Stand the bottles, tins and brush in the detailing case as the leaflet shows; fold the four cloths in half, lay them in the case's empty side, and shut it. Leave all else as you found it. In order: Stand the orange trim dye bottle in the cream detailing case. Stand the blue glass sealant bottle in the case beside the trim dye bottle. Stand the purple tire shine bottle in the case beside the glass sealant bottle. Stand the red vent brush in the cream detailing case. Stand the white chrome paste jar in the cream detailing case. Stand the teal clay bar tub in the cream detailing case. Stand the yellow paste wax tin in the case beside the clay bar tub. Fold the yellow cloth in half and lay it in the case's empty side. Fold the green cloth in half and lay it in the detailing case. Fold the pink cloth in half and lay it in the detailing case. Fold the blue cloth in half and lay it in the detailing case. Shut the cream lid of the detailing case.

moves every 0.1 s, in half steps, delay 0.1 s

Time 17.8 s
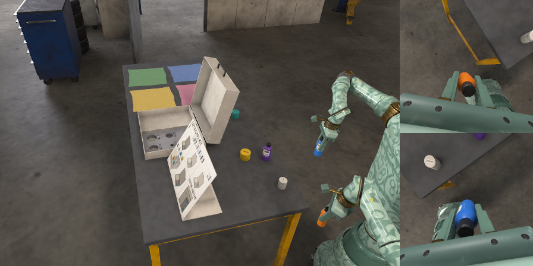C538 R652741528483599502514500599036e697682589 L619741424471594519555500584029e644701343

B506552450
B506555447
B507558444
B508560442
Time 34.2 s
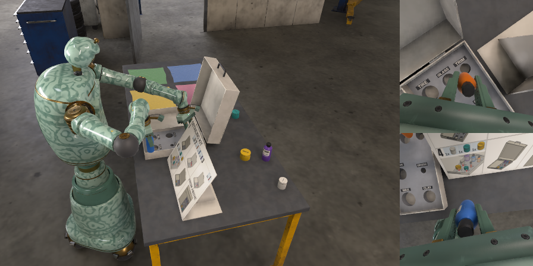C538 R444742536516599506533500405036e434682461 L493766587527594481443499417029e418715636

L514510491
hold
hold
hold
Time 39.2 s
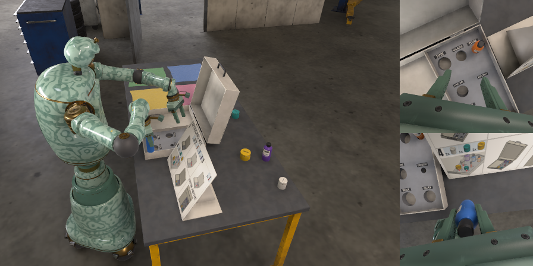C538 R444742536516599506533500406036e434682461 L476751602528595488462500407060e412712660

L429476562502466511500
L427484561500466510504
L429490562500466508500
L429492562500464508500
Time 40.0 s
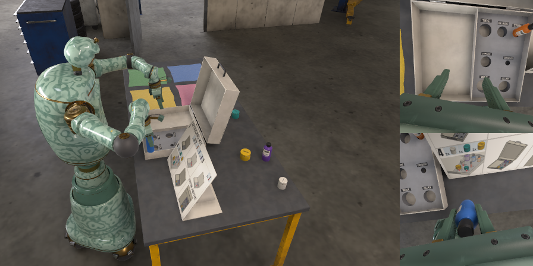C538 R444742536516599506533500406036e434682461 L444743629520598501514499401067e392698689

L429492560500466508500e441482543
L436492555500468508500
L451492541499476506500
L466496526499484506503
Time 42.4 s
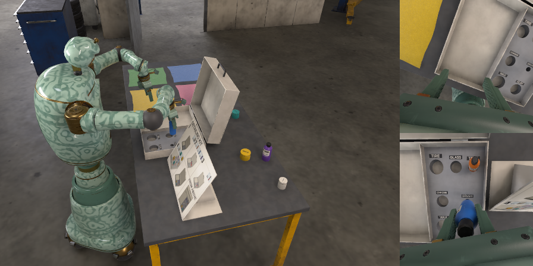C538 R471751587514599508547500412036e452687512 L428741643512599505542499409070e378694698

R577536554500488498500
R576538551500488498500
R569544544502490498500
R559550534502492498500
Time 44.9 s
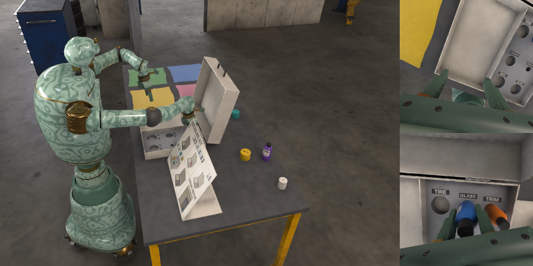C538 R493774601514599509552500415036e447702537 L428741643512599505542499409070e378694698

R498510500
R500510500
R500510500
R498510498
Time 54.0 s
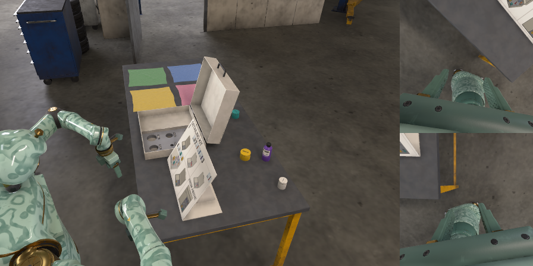C538 R458741397516598509548500412049e478678327 L408741485510599509569500428070e344694521

B496490503
B498494502
hold
B500497503
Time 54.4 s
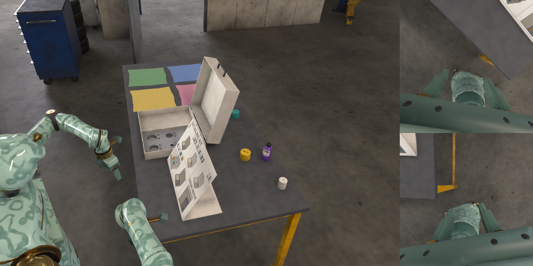C538 R459741394516598509549500413049e479678323 L408741481510599509570499429070e343694516

B500492508
B501485514
B502479520
B502472527
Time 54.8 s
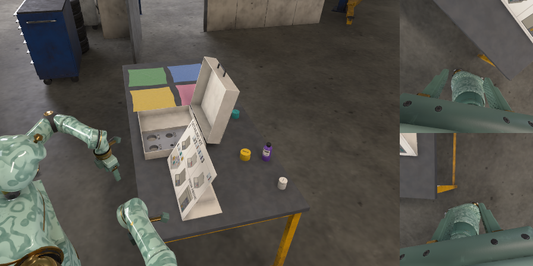C538 R461741394516598509551500414049e482678324 L408741479510599509572499431070e342694514

B503467533
B504461538
B504456543
B505452548
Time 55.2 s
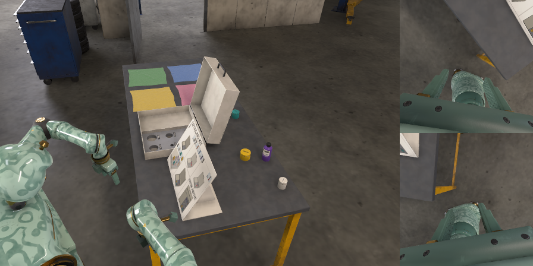C538 R470741393514598511561500421049e500678326 L407741472509599510580499440070e338694497

B506448552
B506444555
B506441559
B507438561
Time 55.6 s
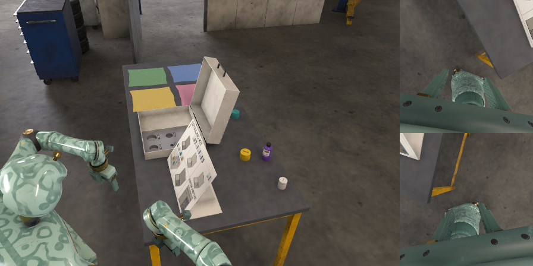C538 R480741393513598513571500430049e517678330 L407742463507599511587499451070e335694481

B508436563
B508435564
B508434566
B508434565
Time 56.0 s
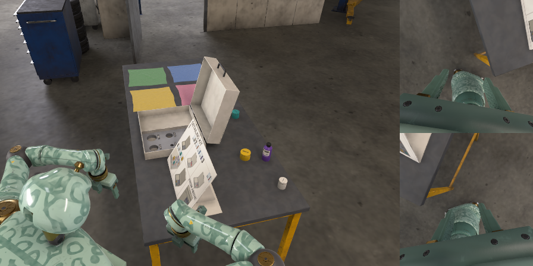C538 R496741397510598515585500447049e547678344 L410741449505599513596499471070e336694449

B508435564
B507436563
B507438561
B507440559
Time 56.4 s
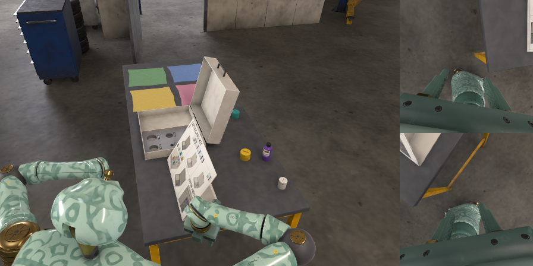C538 R507741401507598516592500461049e564678356 L414741439502599513599499487070e340694430

B507444556
B506447552
B505452548
B504457543
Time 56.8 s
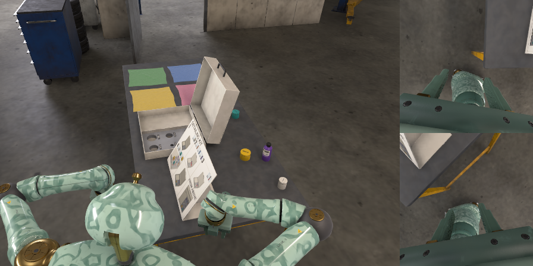C538 R519741409504598517598500478049e585678377 L420741430500599513600499504070e350694405

B503462538
B503467532
B502473527
B502479521
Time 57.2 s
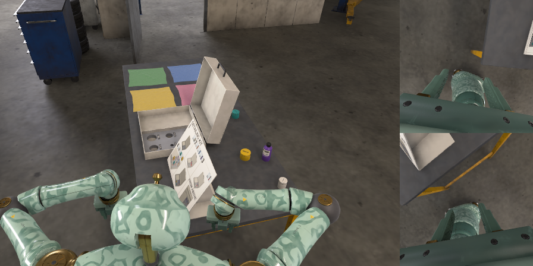C538 R524741414502598518599500488049e593678388 L424741425499599513599500514070e357694393

B501485515
B501492508
B500497503
B500496501
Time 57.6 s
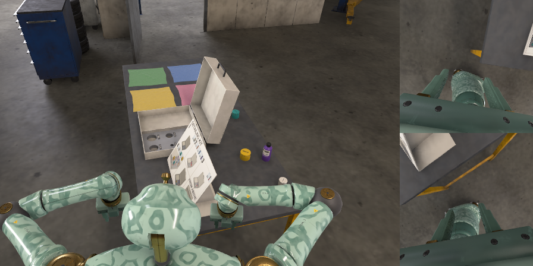C538 R526741415502598518600500491049e595678392 L425741423498599513599500517070e359694390

B500491503
B500486506
B500481508
B500476510
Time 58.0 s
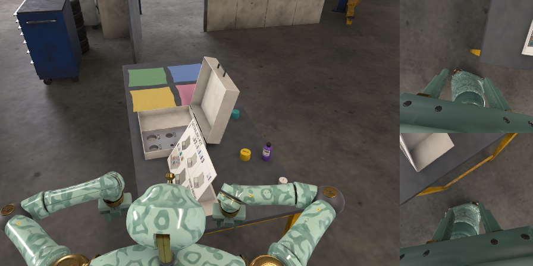C538 R529741416501598518600500492049e600678394 L429741422498599513598499519070e364694388

B500470513
B501466515
B501462516
B501458518
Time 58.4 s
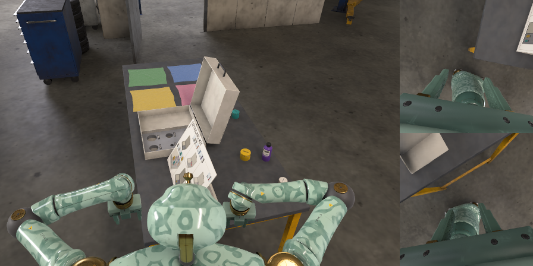C538 R539741418501598518600500496049e610678399 L439741420498599513597499523070e375694383

B500454520
B501451521
B501448522
B501444524
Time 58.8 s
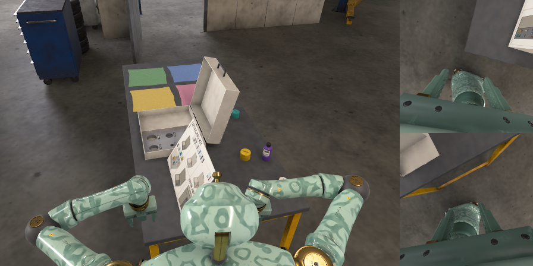C538 R554741422500598518600500503049e626678407 L453741418497599513596499529070e392694377

B501442525
B502440525
B502438526
B502436528
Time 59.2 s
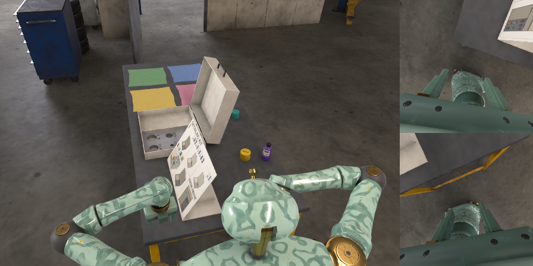C538 R569741427499598518600500509049e640678416 L469741417496599513594499535070e408694372

B501435528
B501435528
B501434528
B502434528
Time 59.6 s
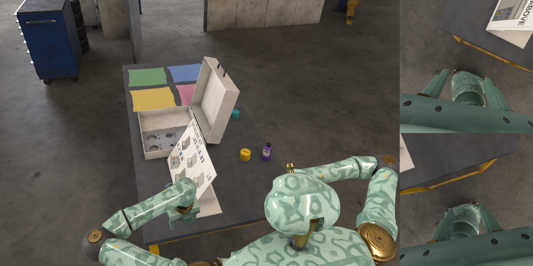C538 R590741436497598518598500518049e664678433 L491741416495599512590499543070e437694366

B502436527
B502437527
B501438527
B501439526
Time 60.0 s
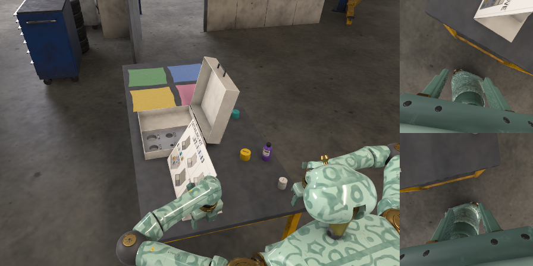C538 R605741444496598517597500525049e677678444 L508741418494599512587499550070e455694364

B501441525
B502444524
B502447523
B501451521
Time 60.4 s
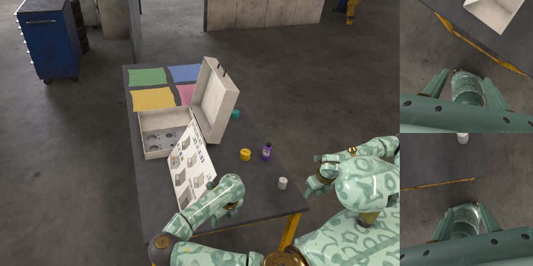C538 R622741455494598517594500533049e695678463 L528741421493599511582499557070e482694363

B500454519
B500458518
B501461517
B501466514
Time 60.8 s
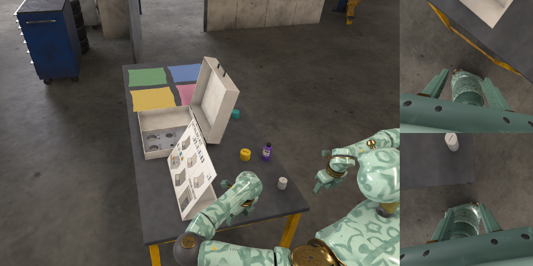C538 R634741463493598517592500538049e706678475 L541741423492599511579500561070e498694363

B500471512
B500476511
B500480509
B500485506
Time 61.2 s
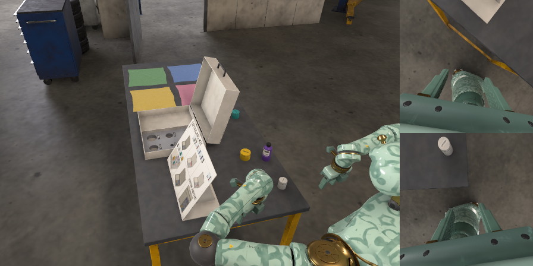C538 R639741467493598516591500541049e711678481 L548741425492599511577500563070e506694364

B500490504
hold
B500497502
B500494506
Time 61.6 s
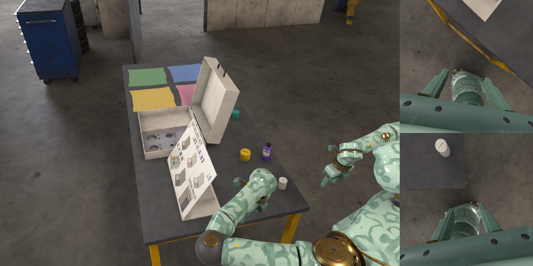C538 R641741469493598516591500542049e713678484 L550741426492599511577499564070e510694364

B499488512
B499482517
B499477522
B499472528
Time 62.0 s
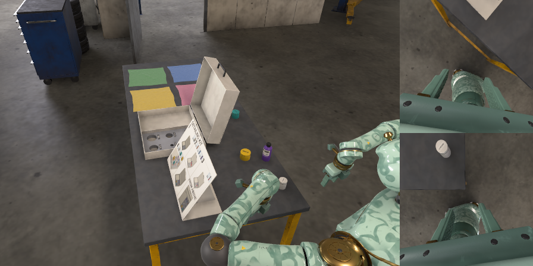C538 R642741472492598516589500546049e714678490 L553741424491599510574499568070e516694361

B498466533
B498461537
B498457541
B499453545
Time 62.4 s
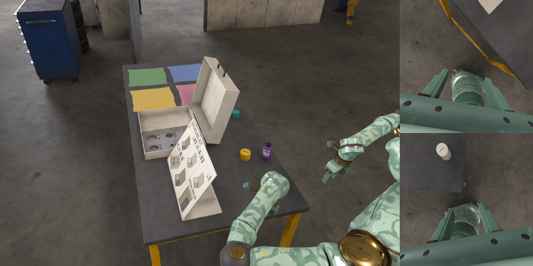C538 R645741477490598515584500554049e714678500 L560741422491599510567499574070e527694356

B499450548
B499447551
B499444554
B499441557
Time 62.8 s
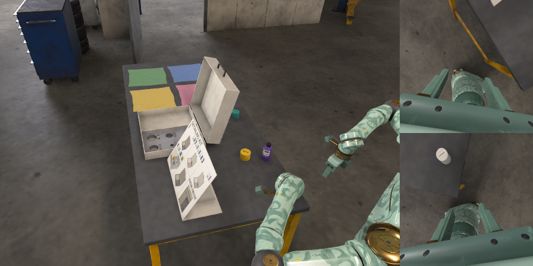C538 R647741487488598513574500567049e712678523 L573741419489599508554499584070e554694348

B498440557
B498439558
B499439559
B499439560
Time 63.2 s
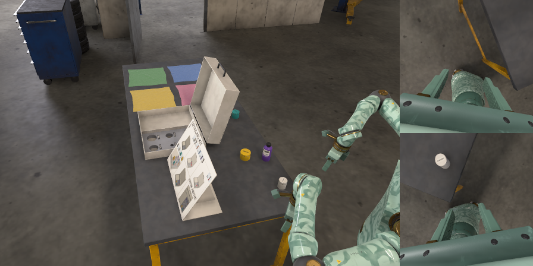C538 R649741499486598511562500579049e706678545 L588741419488599506539499592070e580694345

B499438560
B499439559
B499441556
B499443555
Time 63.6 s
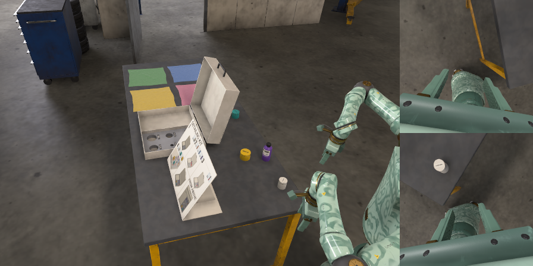C538 R648741509484598509549500587049e699678560 L600741420487599504525499597070e601694346

B499445553
B498448550
B498451547
B499455543
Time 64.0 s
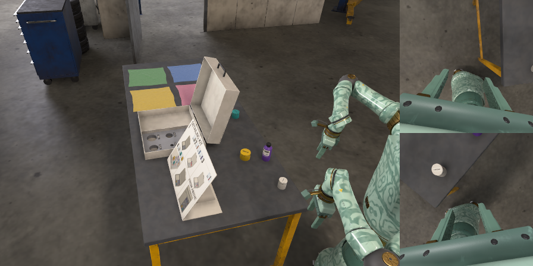C538 R646741520483598506534500594049e686678581 L613741424487599502508499600070e630694352

B499459540
B498464535
B498469530
B499473525
